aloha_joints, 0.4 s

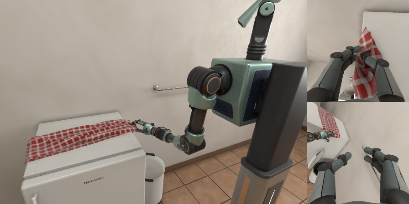R joints -2 53 127 100 -38 6, 500 -173 1137, 56 81 -17, 66 -31 69, 30, tips 0 -24 145, 12 23 147, -12 23 146. L joints 4 -6 68 -123 -47 121, 593 333 854, 78 62 9, 7 6 -100, 0, tips 0 7 145, 12 0 146, -12 -3 147. Torso joints 729. Camera -395 687 1419, 83 -43 -35, -44 -90 4
[0.066, -0.109, 1.179, -2.140, -0.823, 2.112, 0.00, 0.000, 0.007, 0.145, 0.012, 0.000, 0.146, -0.012, -0.003, 0.147, -0.029, 0.931, 2.218, 1.743, -0.664, 0.109, 0.24, 0.000, -0.024, 0.145, 0.012, 0.023, 0.147, -0.012, 0.023, 0.146, 0.729]

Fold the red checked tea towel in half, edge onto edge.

[0.081, -0.107, 1.143, -2.153, -0.835, 2.135, 0.65, 0.000, 0.051, 0.145, 0.012, -0.050, 0.145, -0.012, -0.050, 0.146, -0.029, 0.931, 2.218, 1.743, -0.663, 0.109, 0.24, 0.000, -0.024, 0.146, 0.012, 0.024, 0.146, -0.012, 0.023, 0.146, 0.729]
